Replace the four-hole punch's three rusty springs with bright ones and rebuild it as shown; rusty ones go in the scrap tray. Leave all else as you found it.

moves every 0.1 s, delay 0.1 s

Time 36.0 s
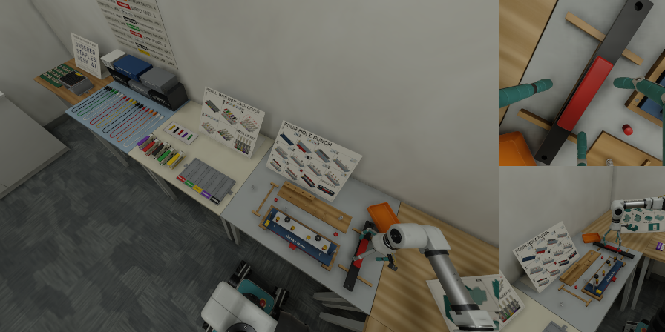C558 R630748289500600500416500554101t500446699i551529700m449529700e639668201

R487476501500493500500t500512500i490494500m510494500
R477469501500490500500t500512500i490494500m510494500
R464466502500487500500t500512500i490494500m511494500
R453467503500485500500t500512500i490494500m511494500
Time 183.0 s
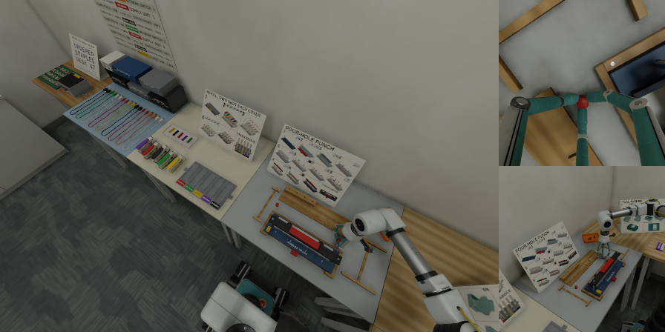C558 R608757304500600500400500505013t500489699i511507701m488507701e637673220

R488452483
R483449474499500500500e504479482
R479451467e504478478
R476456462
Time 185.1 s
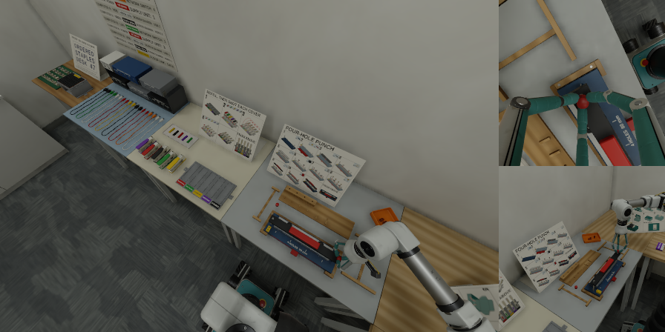C558 R594732280500600500400500505013t500489699i511507701m488507701e640663205

R498504500
R498503500
hold
hold
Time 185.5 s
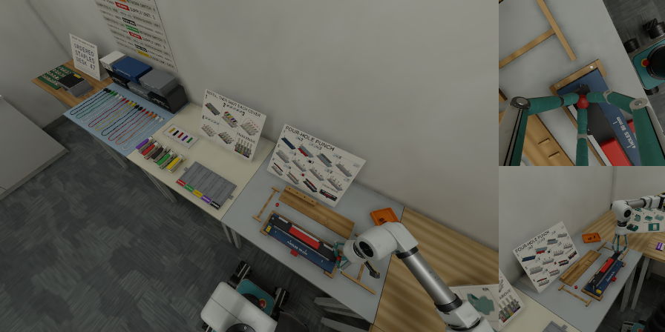C558 R594733280500600500400500505013t500489699i511507701m488507701e640664205

hold
Rt500501500i499499499m501499499
R499500499t500501500i499500500m501500500
Rt500499500i501500500m499500500
R499498499i501501500m499500500
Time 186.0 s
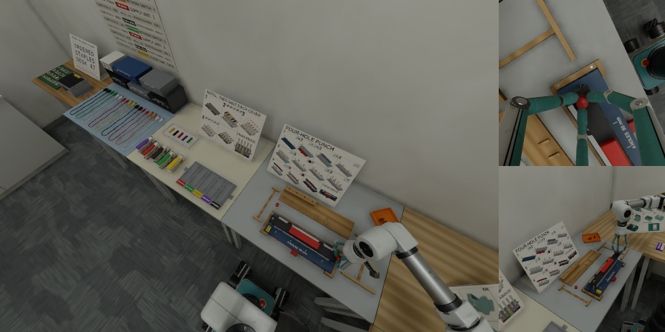C558 R594733280500600500400500505015t500487700i512507701m487508701e640664205

R498495500t500498500i502501500m499501500
R498492500t500498500i502501500m498501500
R498488500t500494499i505503499m496502499
R498487500t500496500i503502499m497501499
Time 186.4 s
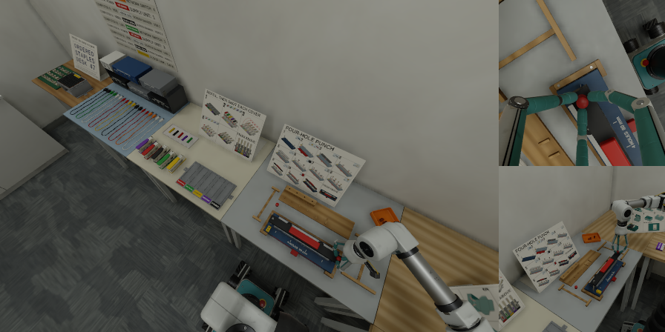C558 R594733280500600500400500505019t500485700i514509701m486509701e640663205

R498489500t500497500i502501499
hold
Ri500499500m501500500
hold
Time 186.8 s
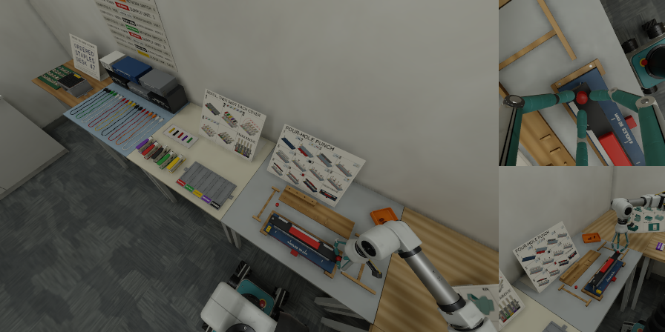C558 R594729280500600500400500505026t500481700i517510700m483510700e640662205

hold
Rt500505500i495497500m505497500
R498498500
Rt500505500i495497500m505497500
R498499499t500505500i495497500m505497500
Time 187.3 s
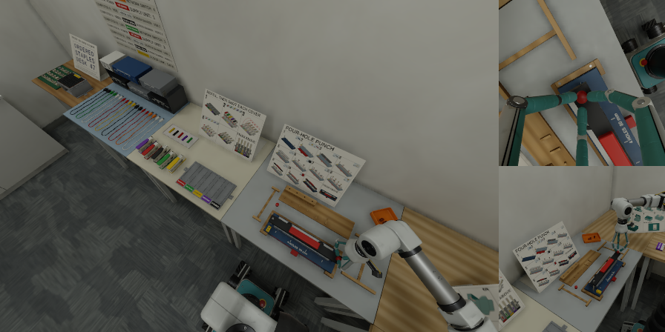C558 R594729280500600500400500505017t500485700i513507700m487508700e640662205

R498500499t500505500i495497500m505497500
R499501499t500505500i495497500m505497500
R499501500t500505500i495497500m505497500
R499502500t500505500i495497500m505497500
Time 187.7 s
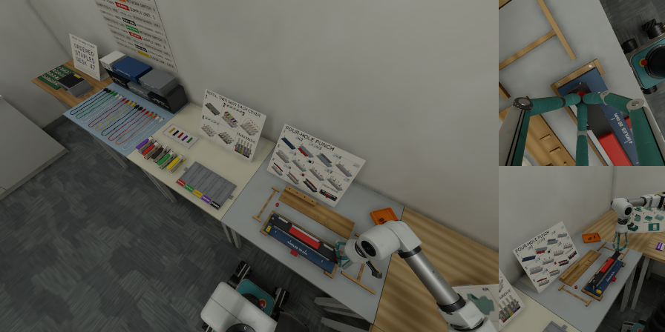C558 R594729280500600500400500505003t500492700i507504700m494504700e640662205

R498503500t500502499i499500499m502499499
R498504500t500508497i489494495m511493495
R498505500t500506498i492496497m508495497
R499506499
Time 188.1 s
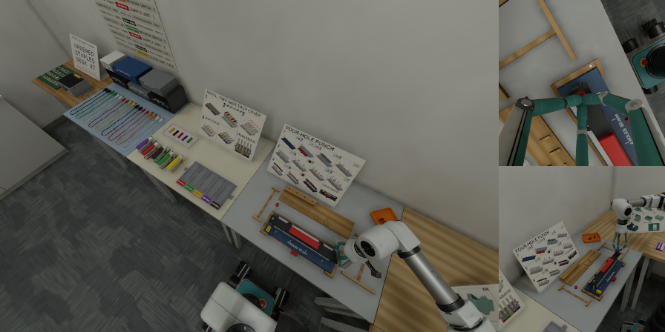C558 R594730280500600500400500505000t500494699i505503699m495503700e640663205

hold
R499504499t500508497i489494496m511494496
R499499499
R499494499
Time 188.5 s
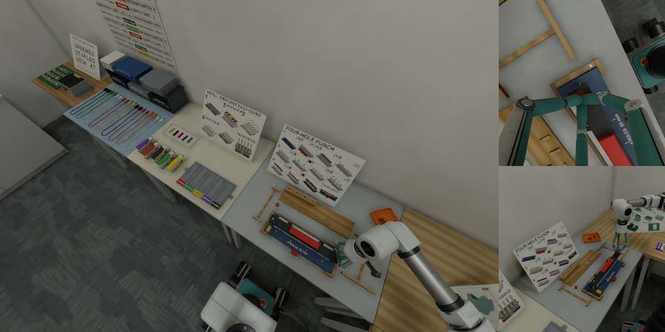C558 R594731280500600500400500505000t500494699i505502700m495502700e640663205

hold
R499494499
Rt500509497i488494495m512493495
Rt500510496i487493494m513492494
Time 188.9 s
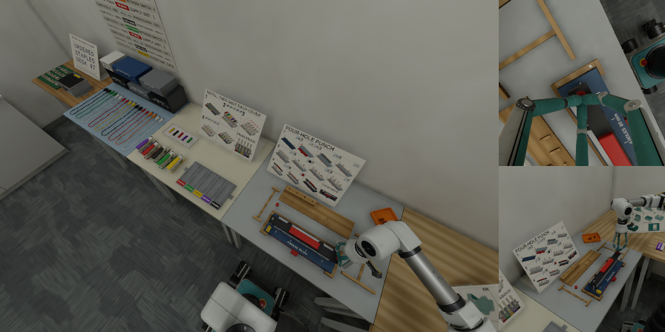C558 R594729280500600500400500505000t500495699i505502700m496503700e640663205

Rt500511496i485492493m515491493
Rt500512496i484491493m516491493
R497496502t500509497i487493494m513492494
R494490505t500498498i498499497m502499497
R487487514t500486500i511507499m489506499
R477488526t500483500i515509500m484509500e499496536
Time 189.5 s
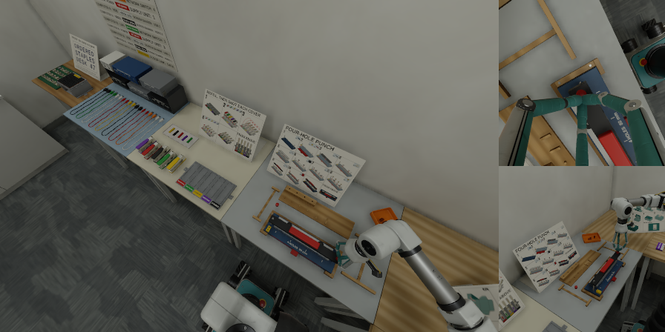C558 R594729280500600500400500505000t500495699i505502700m496503700e640662206

R468494538m486508501e495498554
R461500547e492501563
R458506551m499501500e486505568
R456510552e482507567
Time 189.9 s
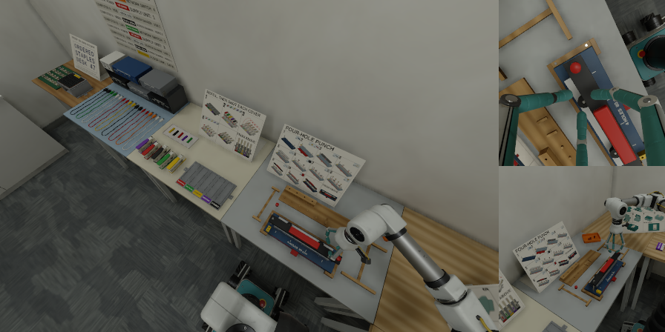C558 R586726290500600500400500505031t500478699i519511699m481511699e638661223

R456514552
R457516552
R457518551
R458519551
